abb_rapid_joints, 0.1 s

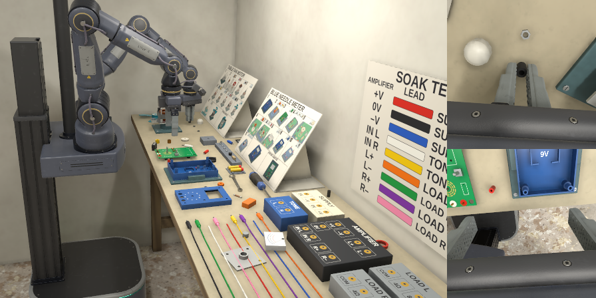R joints 6 -2 -2 121 -23 60 4, 322 -299 168, 0 0 -100, 0 -100 0, 110. L joints 7 41 0 89 -27 50 -55, 518 269 33, 0 0 -100, -91 -41 0, 12. Torso joints 477. Base. Camera 34 -1836 646, 28 90 -34, 96 -29 3
T_ROB_R: MoveAbsJ [6.0,-2.0,-1.8,120.7,-23.0,60.5,3.5], vmax, fine, tool0;
T_ROB_R: g_MoveTo 110.0;
T_ROB_L: MoveAbsJ [6.8,41.4,0.2,89.3,-26.7,50.2,-55.0], vmax, fine, tool0;
T_ROB_L: g_MoveTo 11.7;
Set_torso [477.2];
Set_base [0.0,0.0,0.0];

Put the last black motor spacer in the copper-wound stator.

T_ROB_L: MoveAbsJ [5.6,36.6,1.4,88.0,-25.3,56.6,-55.9], vmax, fine, tool0;
T_ROB_L: g_MoveTo 0.0;
Set_base [0.1,0.0,0.0];
